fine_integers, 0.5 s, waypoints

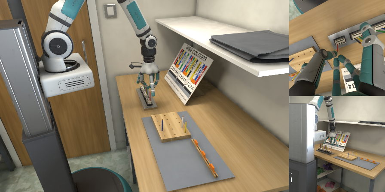R 483 -7 138, 0 0 -100, 100 0 0, 7, tips 0 -11 146, 91 -30 144, 7 8 146, -8 10 147, -96 -31 143. Base. Camera 23 -912 630, 37 80 -48, 90 -44 -4
48318,-679,13829,-22154,-22253,-43,732,0,-1141,14603,9132,-2994,14388,674,834,14636,-839,973,14681,-9588,-3120,14256,0,0,0

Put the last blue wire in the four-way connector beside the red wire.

45665,-10431,16614,-23537,-20824,50,2123,0,-1802,14608,11114,-3605,13032,1140,1559,14645,-1082,1485,14676,-10793,-3527,13364,-1,0,1
